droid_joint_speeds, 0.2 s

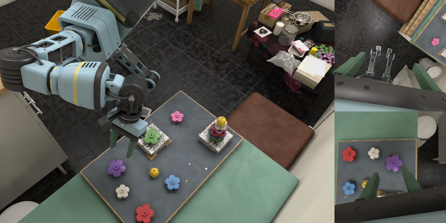R joints 38 112 -1 113 88 -96 -63, 391 -569 128, -5 -45 -89, -99 11 0, 52. L joints 160 1 -75 67 120 -115 78, 431 -34 345, 0 0 -100, 0 -100 0, 110. Torso joints 294. Base. Camera 648 -824 835, -22 52 -83, 90 42 2

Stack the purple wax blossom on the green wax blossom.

[0.83, -0.22, -0.88, 0.25, -0.40, 0.27, -0.63, 0.34, 0.00, 0.00, 0.00, 0.00, 0.00, 0.00, 0.00, 0.00, 0.000, 0.000, 0.000, 0.00]
